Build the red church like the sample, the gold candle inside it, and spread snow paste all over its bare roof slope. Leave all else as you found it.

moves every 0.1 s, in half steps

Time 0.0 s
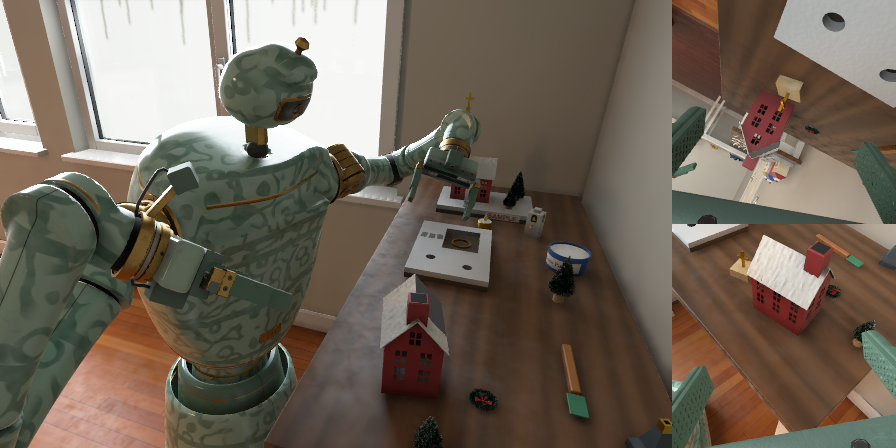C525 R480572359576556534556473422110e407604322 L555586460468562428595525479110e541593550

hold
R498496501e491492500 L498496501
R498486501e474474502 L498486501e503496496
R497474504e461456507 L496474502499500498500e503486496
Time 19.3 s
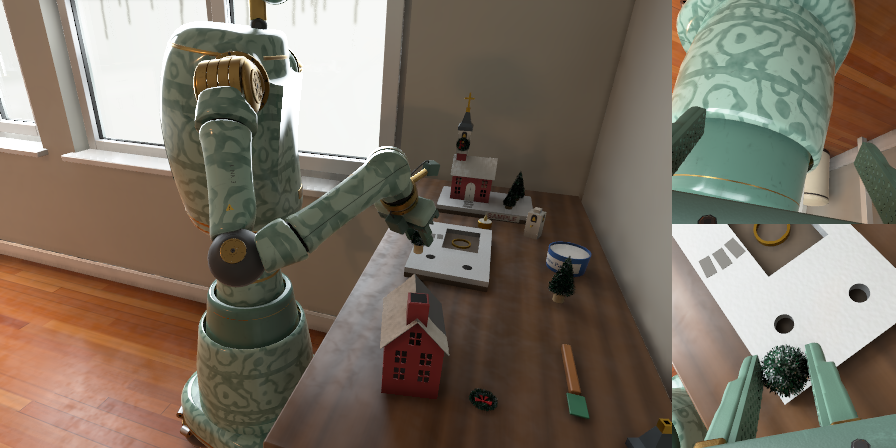C525 R546601451542581541572498430032e463584401 L459676585495582443600500492110e412580602

R527510526519500485500
R532512531523500484500
R529512530523498484500
R523512522518498486500
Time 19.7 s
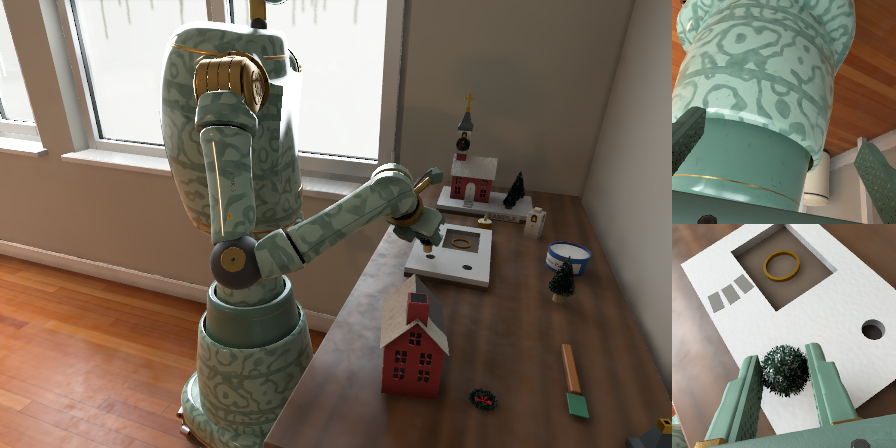C525 R553604457550568553573501431032e460591409 L459676585496582443600500492110e412580602

R514516513511500490500
R507520505
R502514504
hold
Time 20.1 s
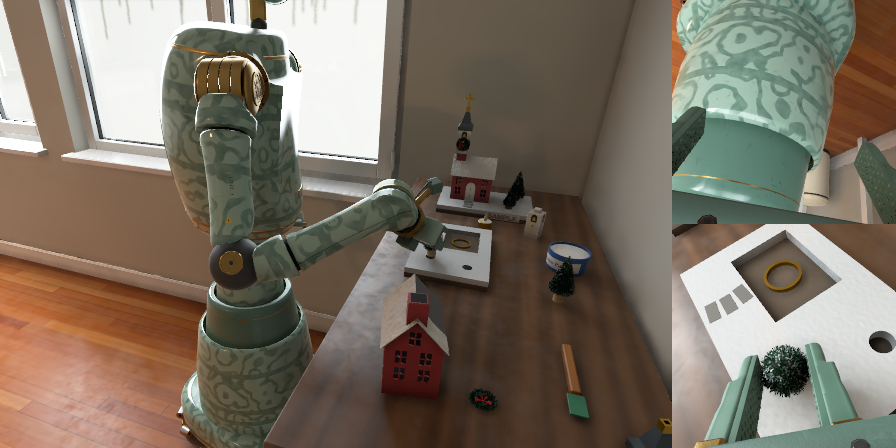C525 R555607459552564557573501431032e459593413 L459676585496582443600500492110e412580602

hold
hold
R499502498
R499506498
R499508498
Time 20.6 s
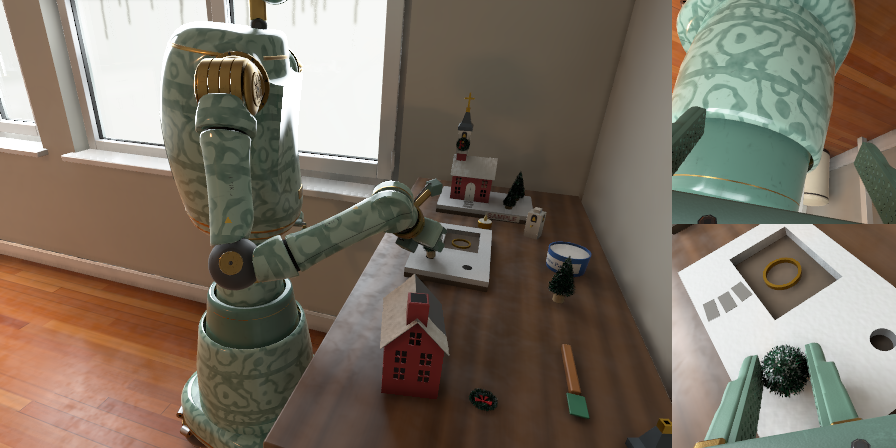C525 R555608459552564556573501431032e458594413 L459676585495582443600500492110e412580602

hold
R497502499
R496502497
R499502498496500505500
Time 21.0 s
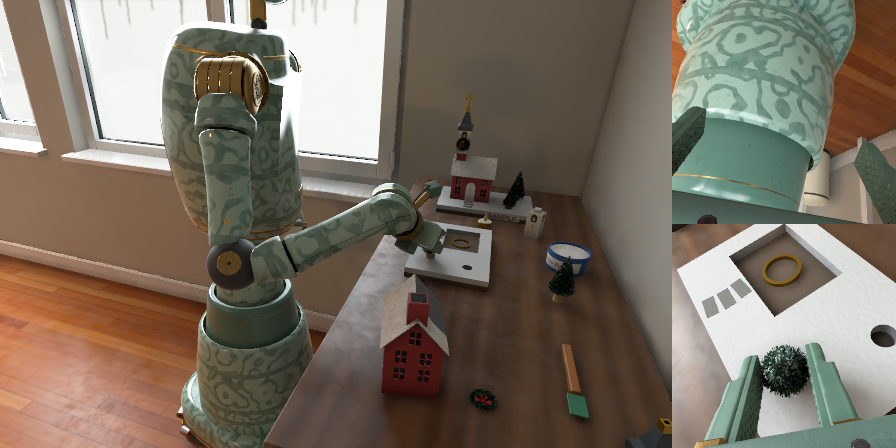C525 R554609459552564557573501431032e457594413 L459676585496582443600500492110e412580602

R500504500489500510500e524492494
R504504503483500515500
R503506505481500519500
R503508505482500518500e550472474
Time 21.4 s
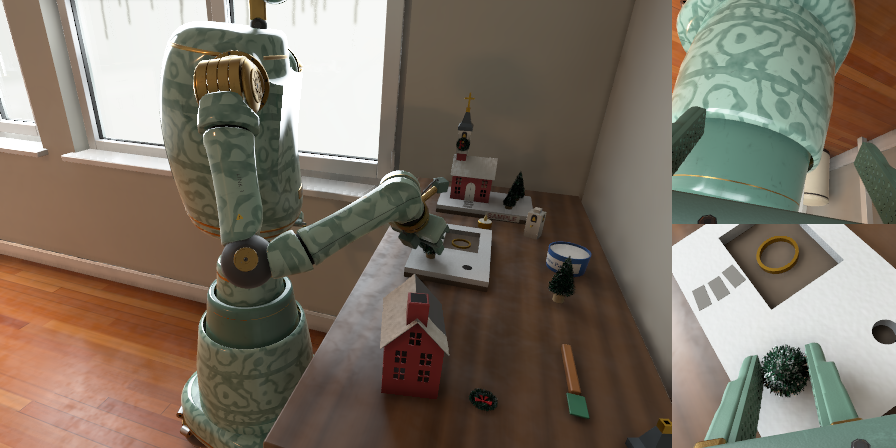C525 R555610459546574549573501431032e464591411 L459676585495582443600500492110e412580602

R504508503485500515500e542472476
R503508501489500510500e531478482
R501508502494500505500e518486486
R499508503e508490489
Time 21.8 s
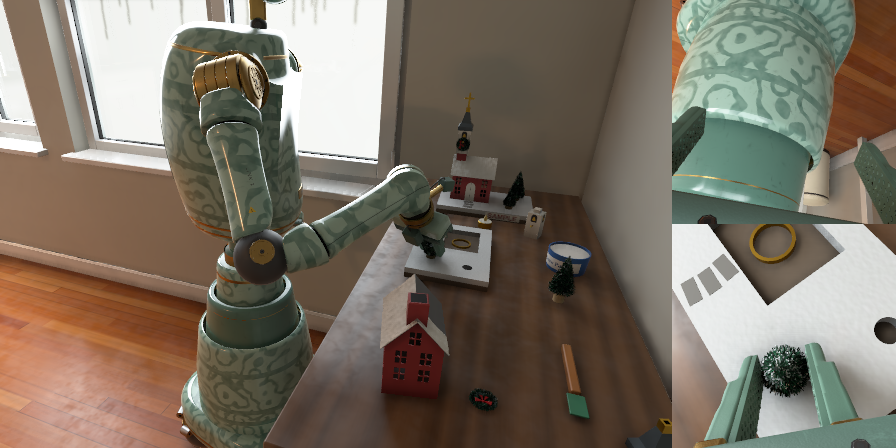C525 R556612460540581543572501431032e471587407 L459676585496582443600500492110e412580602

R498508501e503492492
R500500500e500500500
hold
R500500500
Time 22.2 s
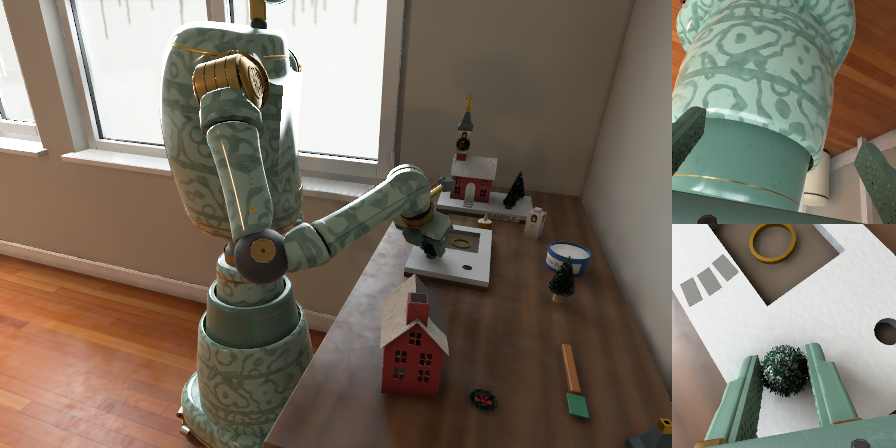C525 R556612460540581543572501431032e471586406 L459676585496582443600500492110e412580602

hold
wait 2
R498500501500500500514
hold
hold
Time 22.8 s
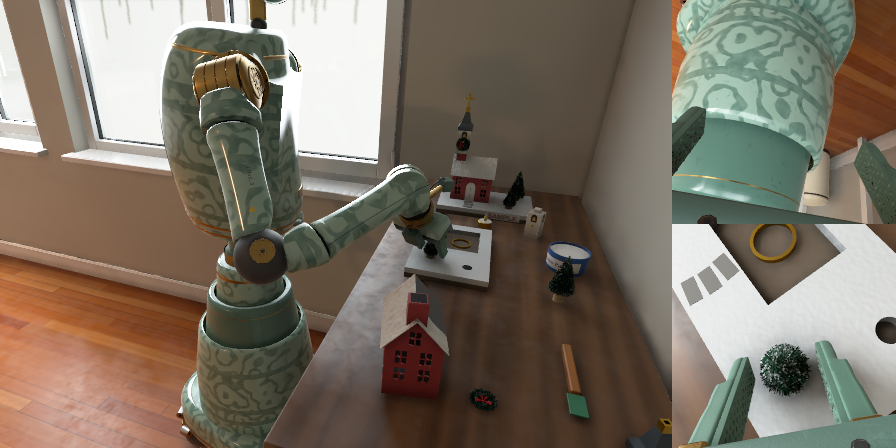C525 R555612460540581543572501431046e471586406 L459676585495582443600500492110e412580602

hold
hold
hold
hold
R495478494
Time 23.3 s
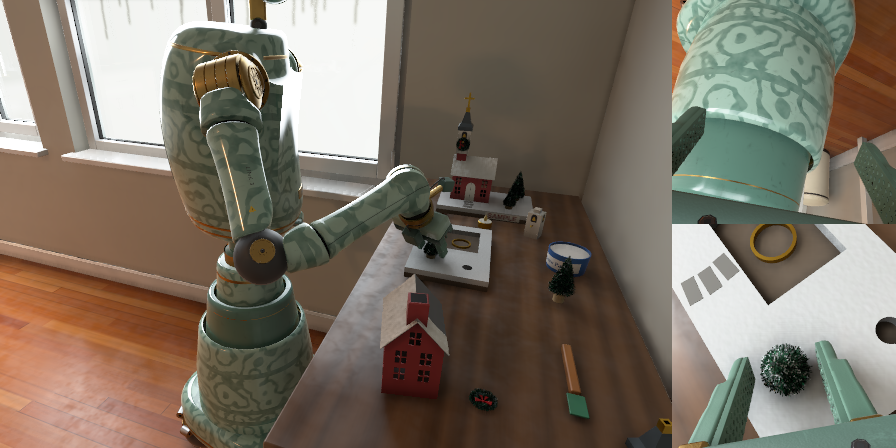C525 R555612460540581543572501431046e471586406 L459676585495582443600500492110e412580602

R494454492
R507438505
R525436526500504500504e558468490
R544462554500506500500e574468504
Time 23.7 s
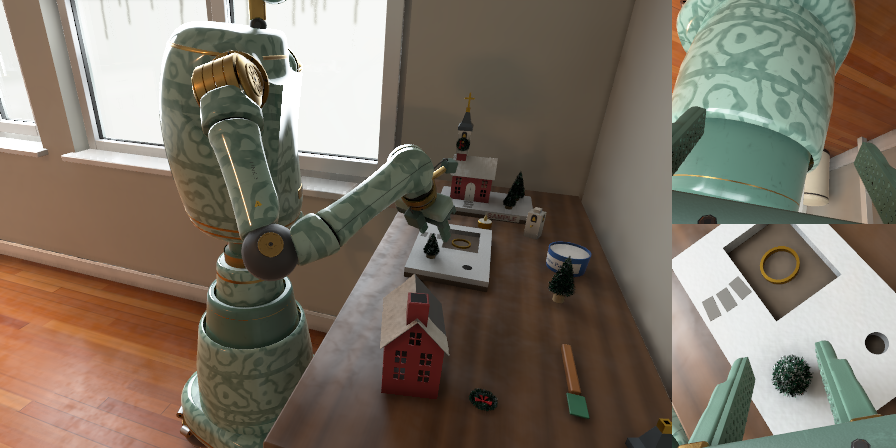C525 R557601461540581542571501430048e477581403 L459676585496582443600500492110e412580602

R559492571500508500504e581472521
R567510580499508498500e582478536
R567512580501510497500e580476542
R565512581501510497500e576474546
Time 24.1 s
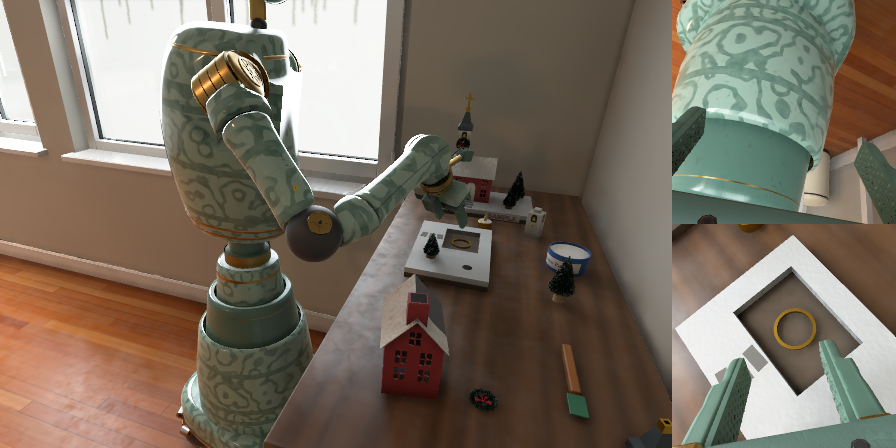C525 R570601477543581539567500426052e494576410 L459676585495582443600500492110e412580602

R565512581501510497504e574470552
R566514583501508497500e573466559
R566514583501508497500e568466566
R566512583501508497500e562466576
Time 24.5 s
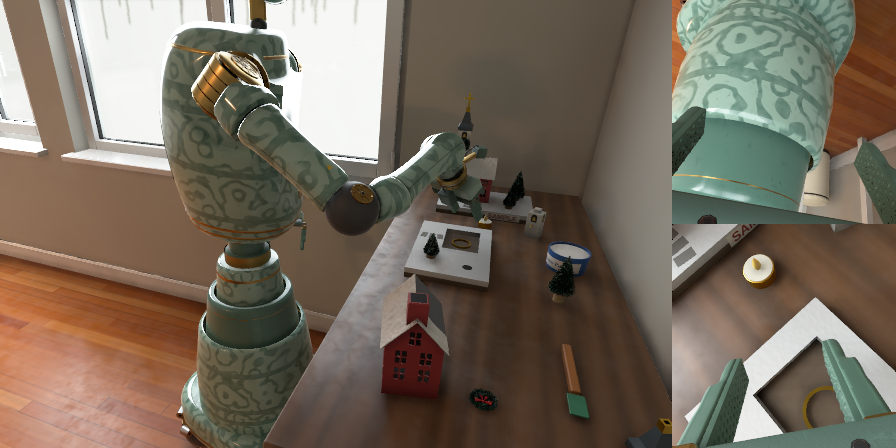C525 R585604493547580537562500421056e510569422 L459676585495582443600500492110e412580602

R563512578501510497504e556464577
R556512568501508497500e548464570
R544510554501506497500e534474561
R527504535500504500500
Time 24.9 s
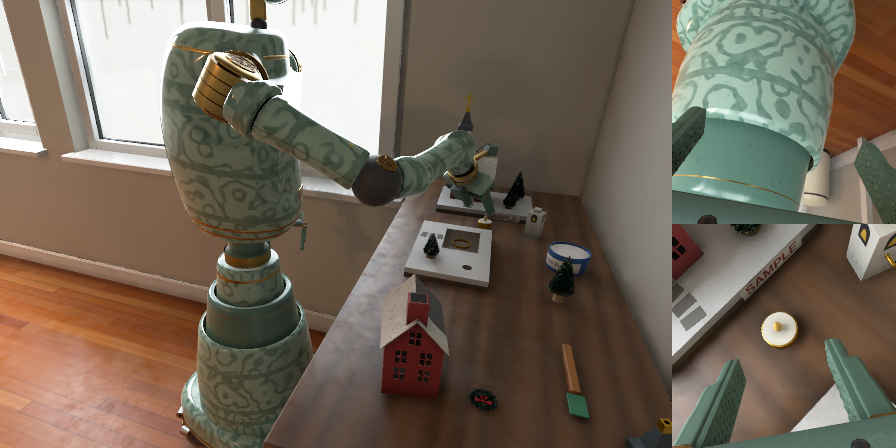C525 R597606507550580534557499418060e520562436 L459676585495582443600500492110e412580602

R513502520500502500500
R506500508
R502502504
hold
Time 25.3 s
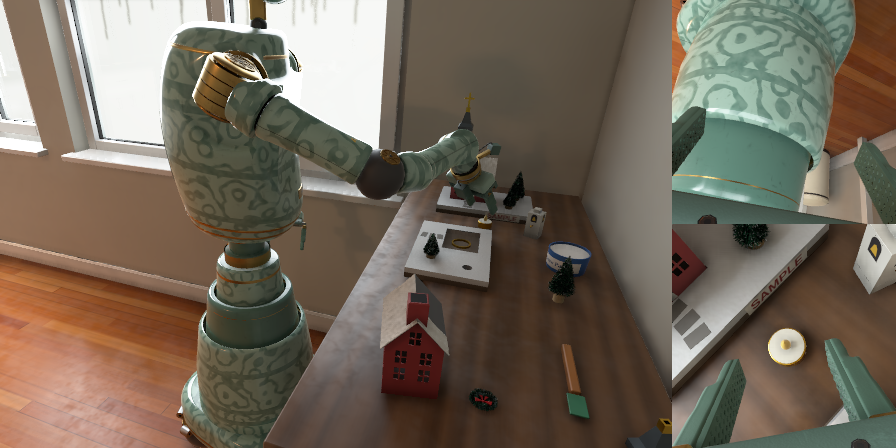C525 R599607509550580533556499417060e521561440 L459676585495582443600500492110e412580602

R498500501
R501502502
R510516506
R517532511502500499497
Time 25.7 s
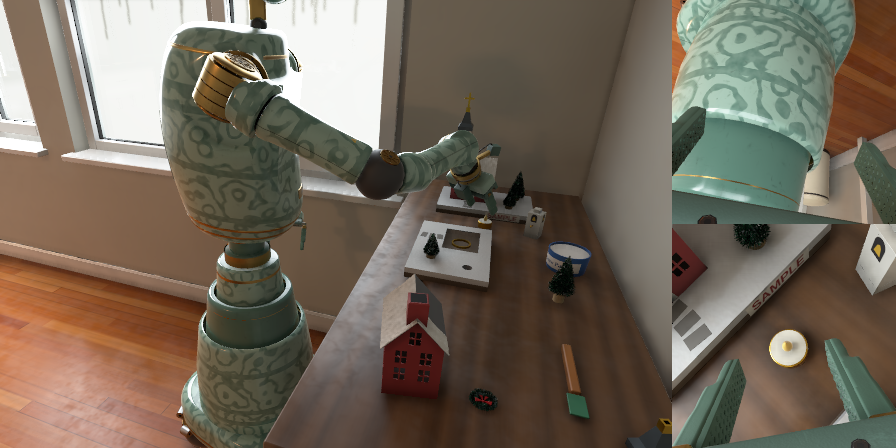C525 R599607510550580534557499418060e521562441 L459676585496582443600500492110e412580602

R520542512
R518542513502502499497
R514538509502502499497
R510530506500500500497
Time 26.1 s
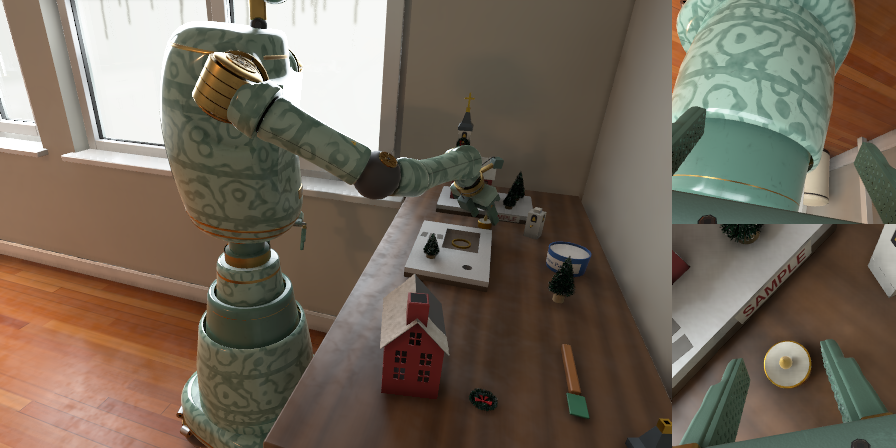C525 R603617512551579534556500417054e520564448 L459676585495582443600500492110e412580602

R505516502499500498497
hold
hold
hold
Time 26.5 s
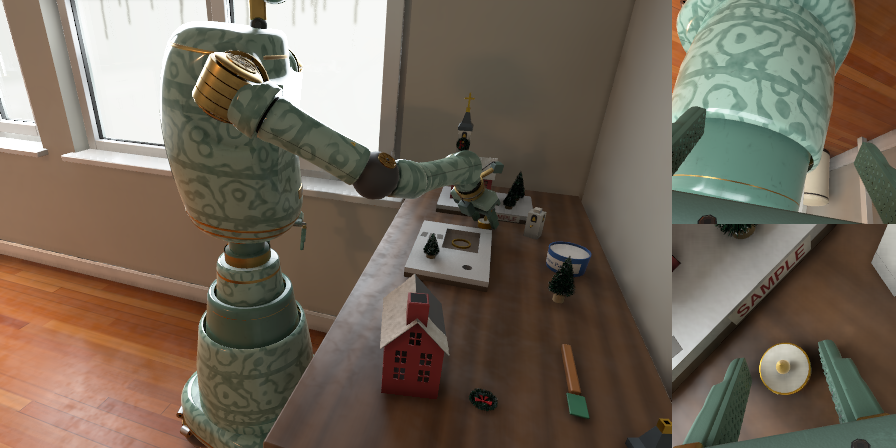C525 R604619513551579534556499417051e520565450 L459676585495582443600500492110e412580602

R500500500500500500495
hold
R498500501500500500495
hold
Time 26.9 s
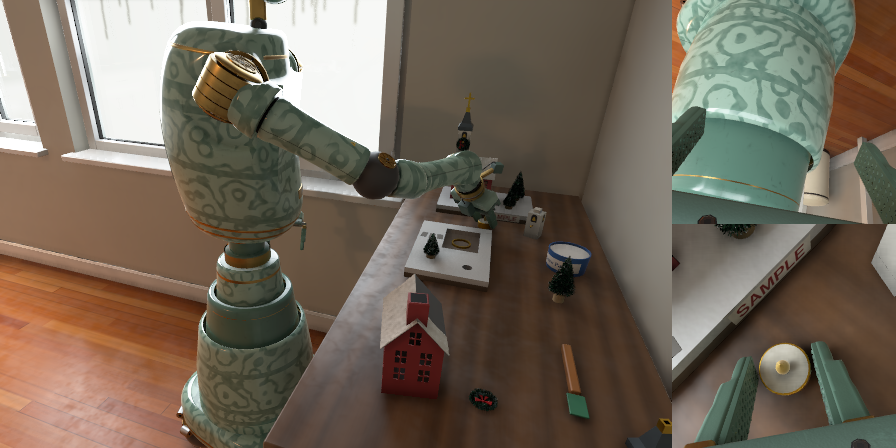C525 R604619513551579534556499417041e520565450 L459676585495582443600500492110e412580602

R500500500500500500495
hold
R500498500500500500495
hold
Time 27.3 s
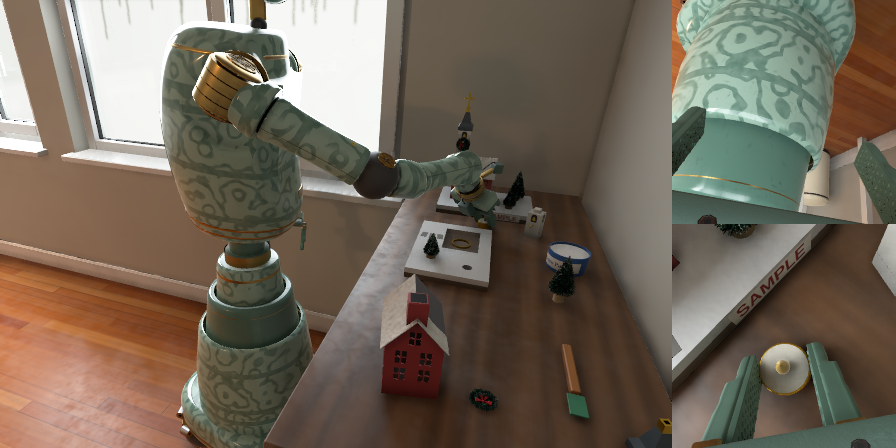C525 R604619513551579534556499417035e520565450 L459676585495582443600500492110e412580602

hold
hold
R499476498500500500495
R495454494
R477442474500498500500
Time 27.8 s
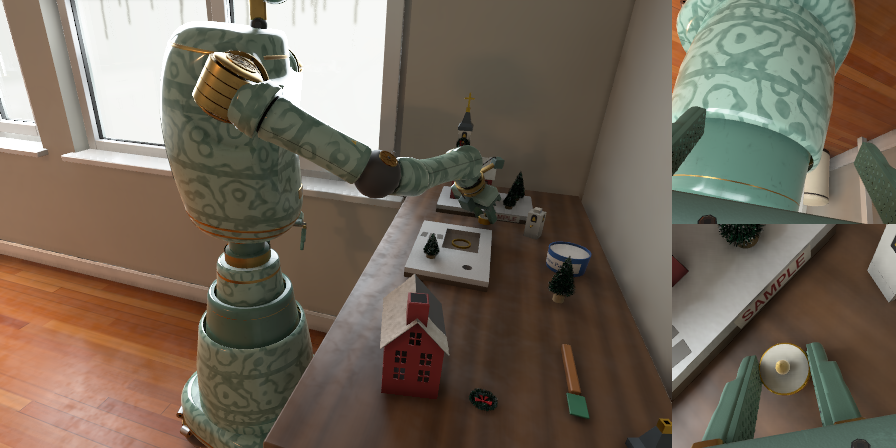C525 R604614512551579534556499417034e521563448 L459676585495582443600500492110e412580602

R461444451500496500500
R447454433501494502500
R438468424501494502500
R434482421501494502500
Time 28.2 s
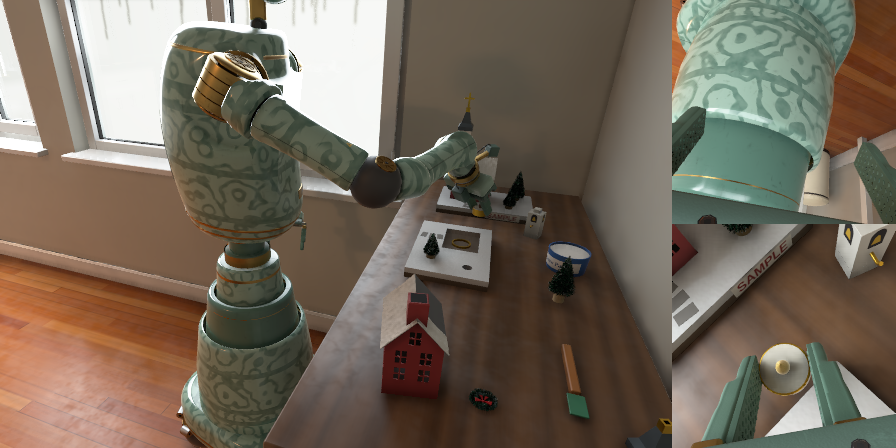C525 R593605500550579536558499419034e517562428 L459676585495582443600500492110e412580602

R432492421
R433498418501494502500
R433500420
R436500425498494501500
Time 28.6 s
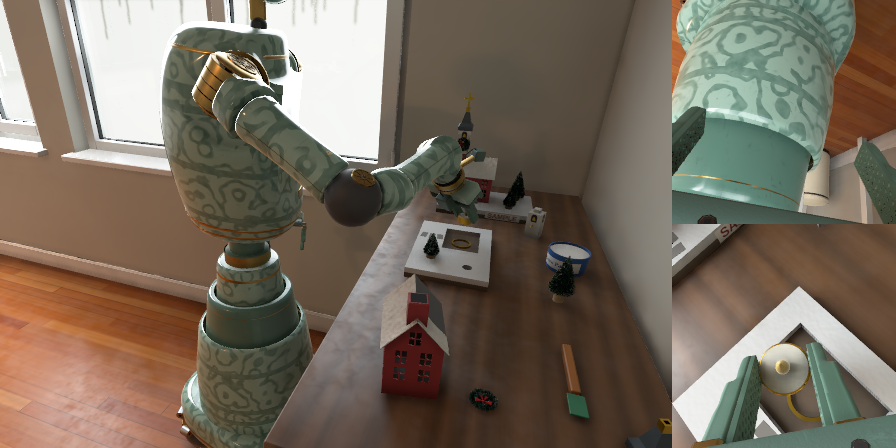C525 R579604484549579538561500421034e506561409 L459676585496582443600500492110e412580602

R442500431498494501500
R456500446
R471500466
R486500482
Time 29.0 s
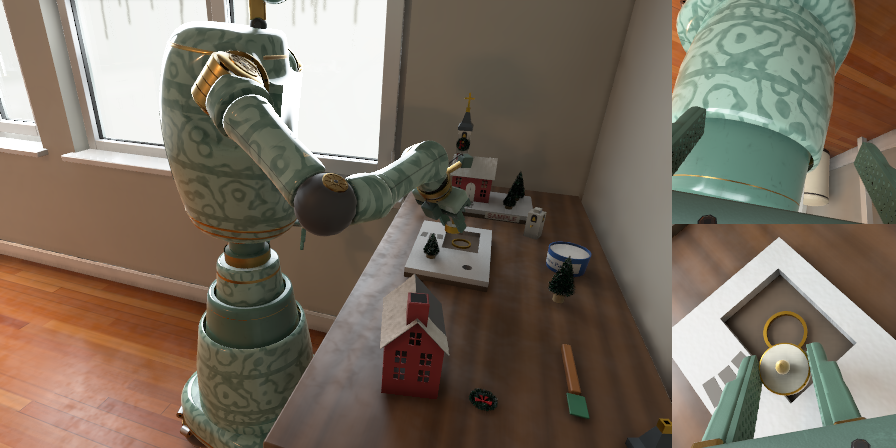C525 R570603473548579538563499423034e497559398 L459676585496582443600500492110e412580602

hold
hold
hold
R509506509496498505500
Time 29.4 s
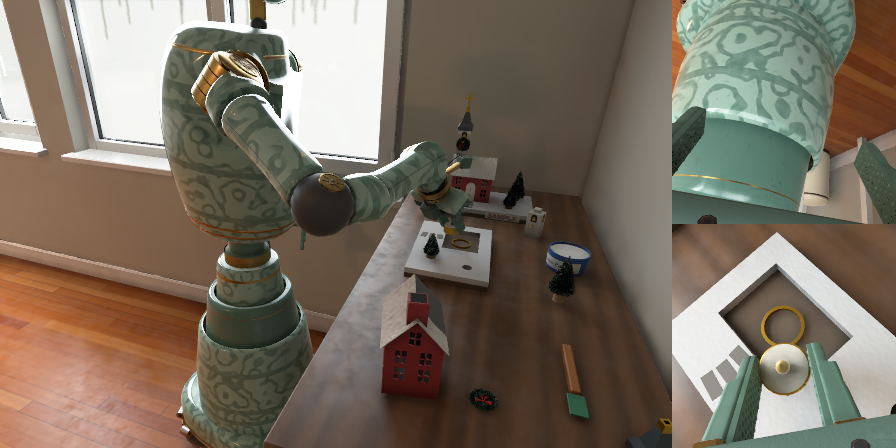C525 R569604472547579538563499423034e496559397 L459676585496582443600500492110e412580602

R518512518490498512500
R530520527485500519500
R536522531482500521500
R534522530482498521500
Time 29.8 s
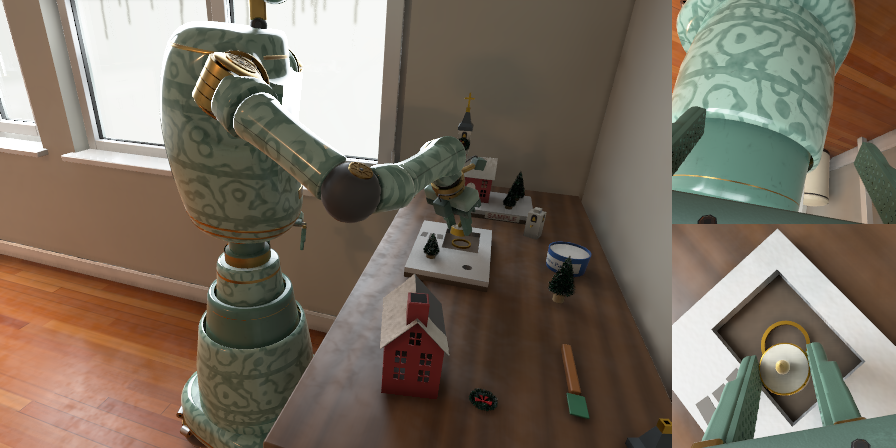C525 R576608478536589530564500423034e507558407 L459676585495582443600500492110e412580602

R525520523484498517500
R515520515489500510500
R505520506
R501514502
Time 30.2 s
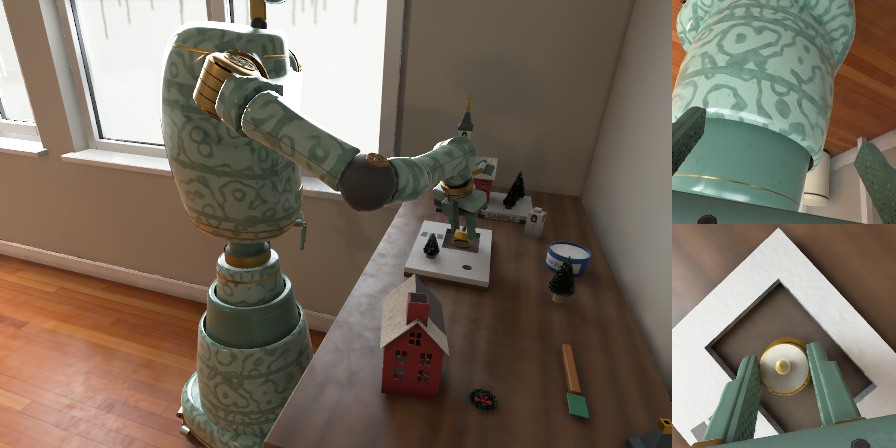C525 R579612480529592524564499423034e513557415 L459676585495582443600500492110e412580602

R500506500
R500500500500500500500
hold
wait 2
R500500500
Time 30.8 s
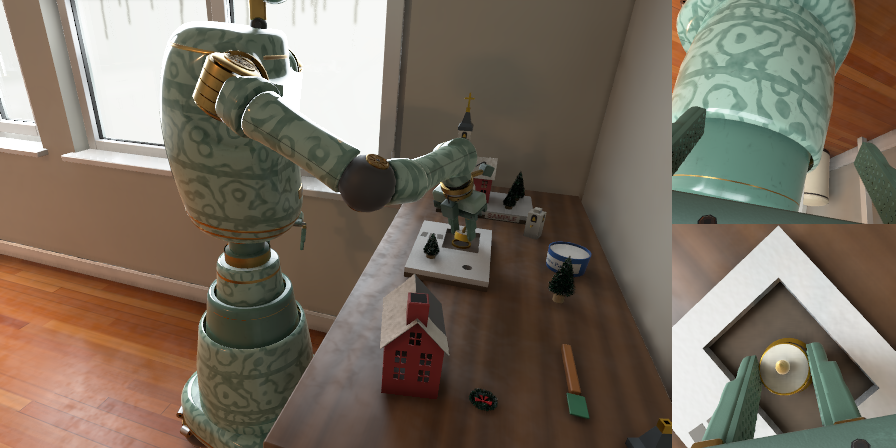C525 R579613480530592524564500423034e513557415 L459676585495582443600500492110e412580602

R500506500
R500508500
R500508500
hold
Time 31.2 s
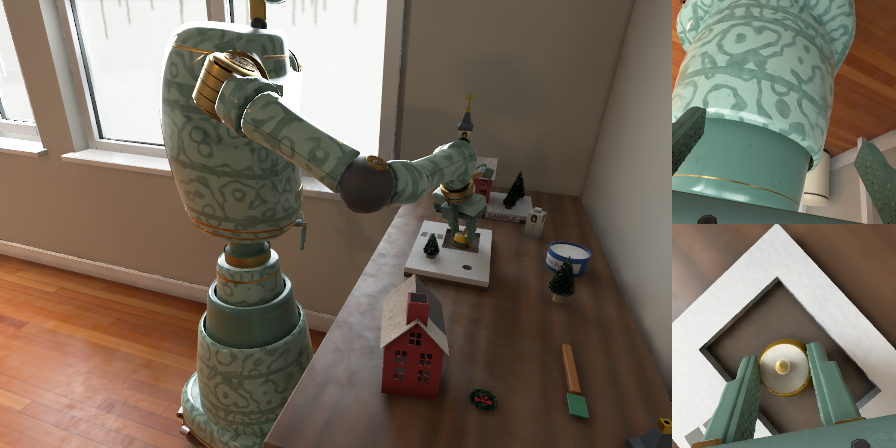C525 R579614480529592524564500423034e513558416 L459676585495582443600500492110e412580602

R503502501
R504500503503500496500
R504500503506500490500
R500502500512502485500
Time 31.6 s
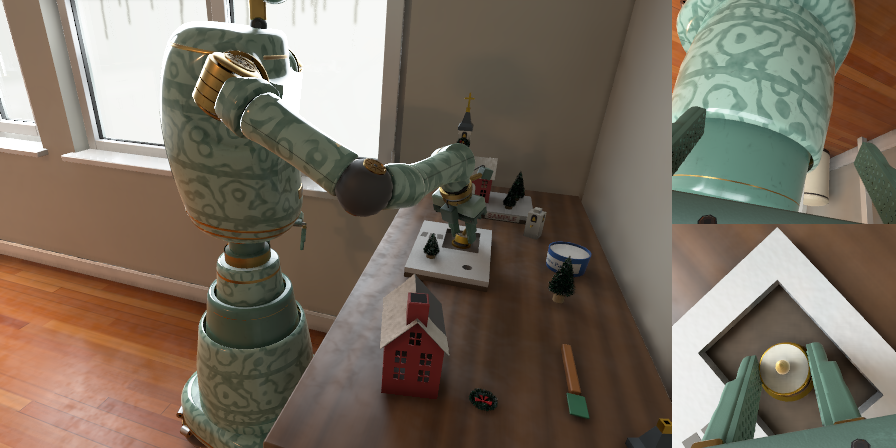C525 R580615481534590527564499423034e512559415 L459676585496582443600500492110e412580602

R500502500515502481500
R499504498517500480500
R499504498515500481500
R496504497513500486500
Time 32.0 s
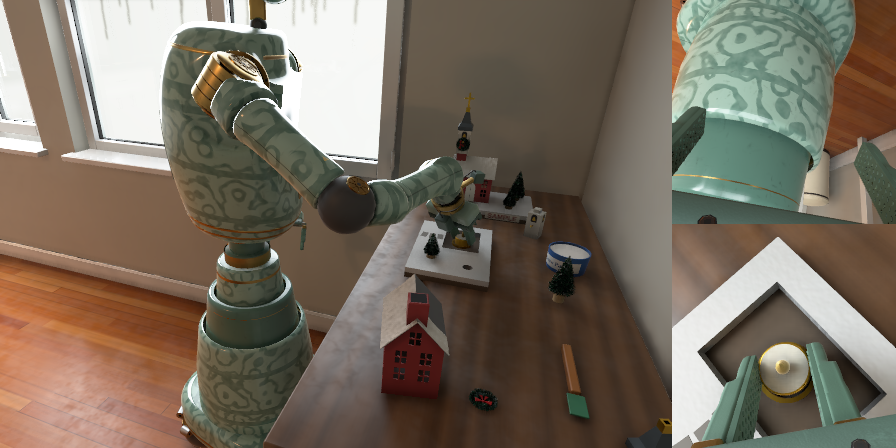C525 R579615480544583535564498423034e505564410 L459676585496582443600500492110e412580602

R497502499507500492500
R499500498503500496500
R500500500
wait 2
R497500499
R497502499
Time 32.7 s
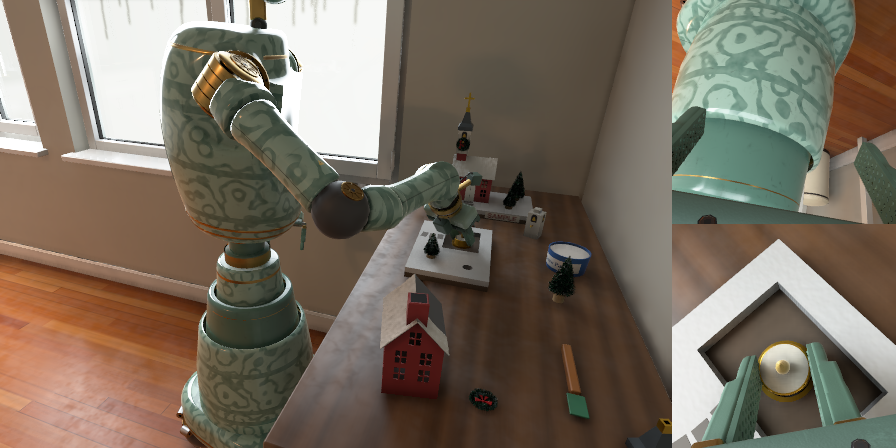C525 R579616480548579538564498423034e503566409 L459676585495582443600500492110e412580602

R497504499
R497508499
R500500500
hold
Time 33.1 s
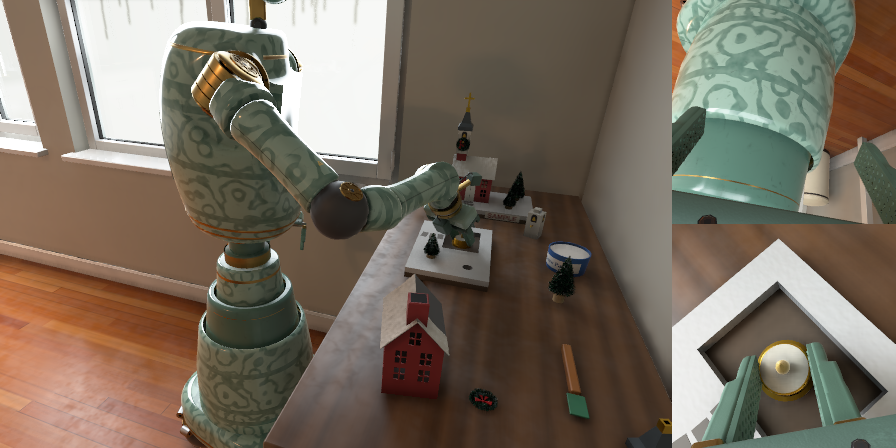C525 R579616480548579538564498423034e503566408 L459676585495582443600500492110e412580602

hold
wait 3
R497500499500500500514
hold
hold
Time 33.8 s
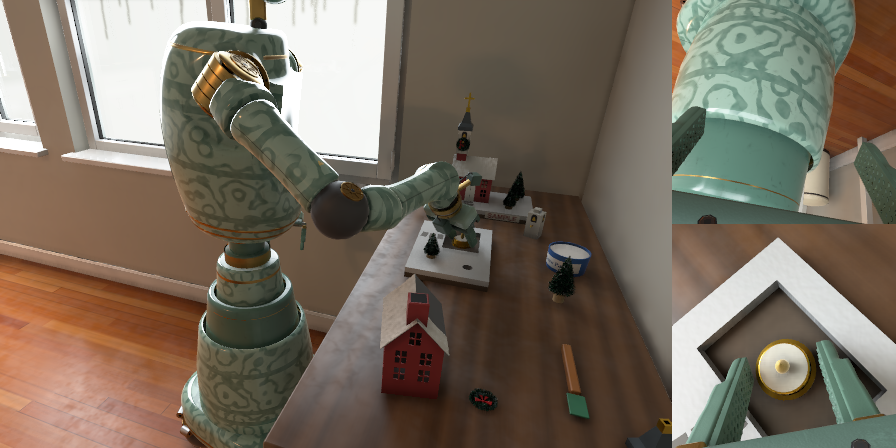C525 R579616480547580538564498423048e503566408 L459676585495582443600500492110e412580602

hold
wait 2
R497474495
R494450485500502500500
R507440458500510500500
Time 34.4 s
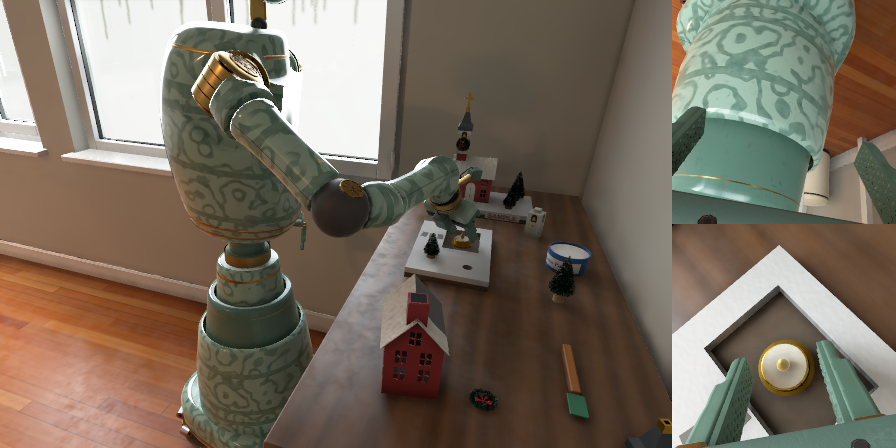C525 R578613479548579538564498423048e503564406 L459676585495582443600500492110e412580602

R523448432500520500503
R542464411500528500500
R552482401500534500510
R557494398500536500500
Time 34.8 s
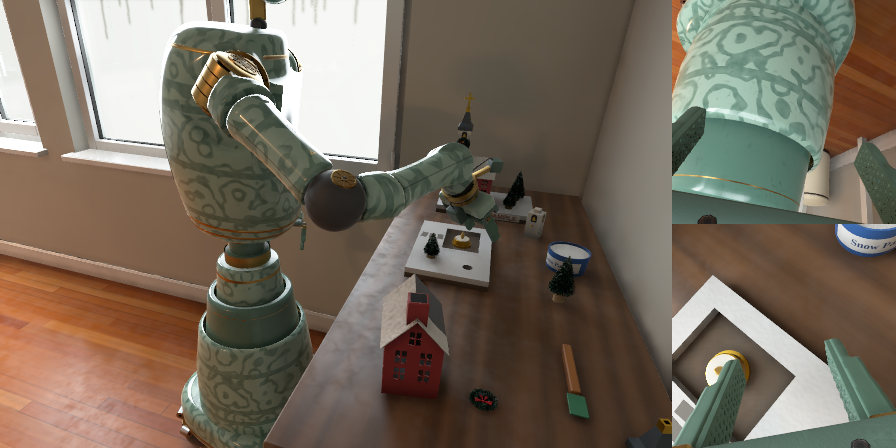C525 R585603462554579528548499412060e501559401 L459676585496582443600500492110e412580602

R557498396500536500506
R557500396500536500500
R557500396500536500500
R555500402499536498500
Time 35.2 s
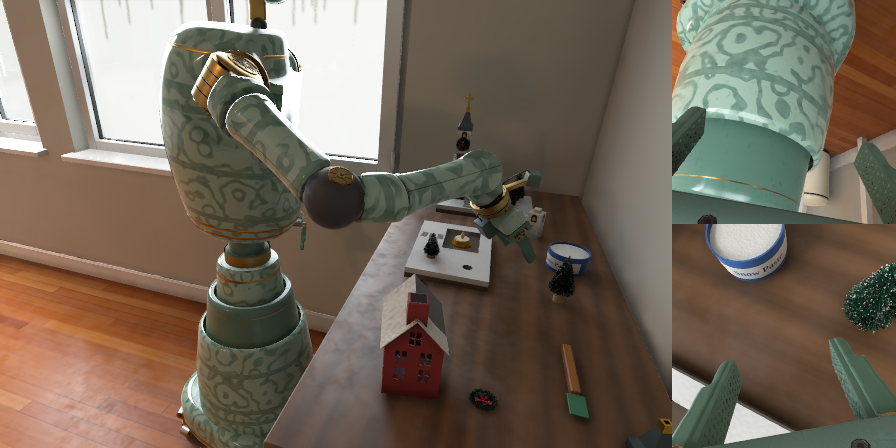C525 R597603440559580514524499403066e501557400 L459676585496582443600500492110e412580602

R548500410499532498500
R537500431500524500500
R525498453498516501500
R513498477497508499500
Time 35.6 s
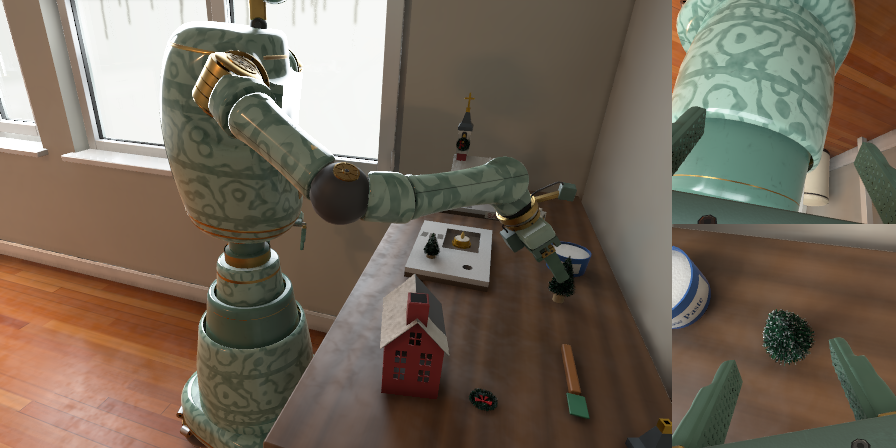C525 R604603425561580504507499400066e503556402 L459676585496582443600500492110e412580602

R503500494499504498500
hold
R499498503500500500500
hold
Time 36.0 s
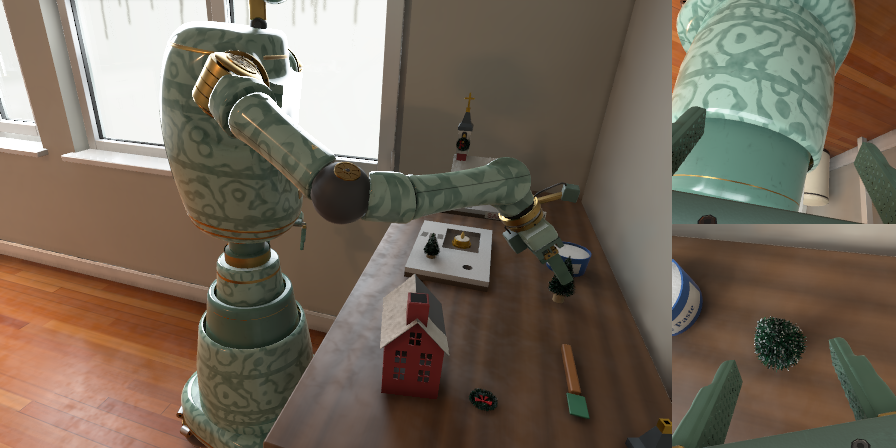C525 R605603424561579501504499400066e503556402 L459676585495582443600500492110e412580602

hold
R513516502
R525534505500500500497
R528544506
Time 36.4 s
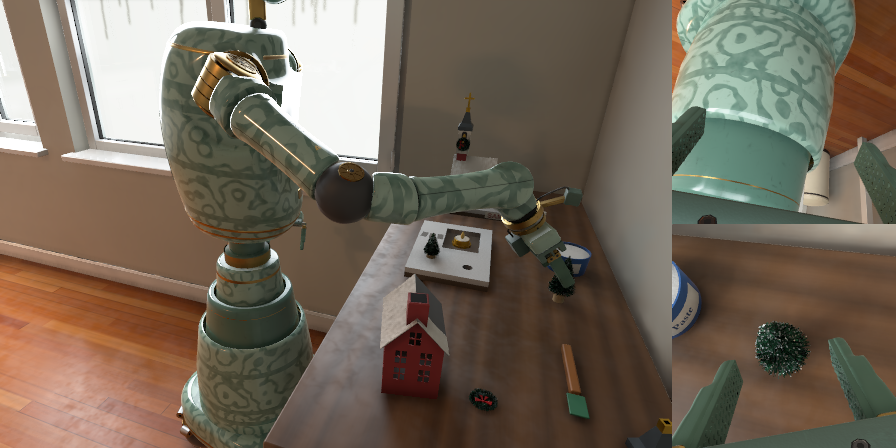C525 R608606424561579502505499400063e505557405 L459676585496582443600500492110e412580602

R525542505499500498495
R518538504
R513530504
R508516503
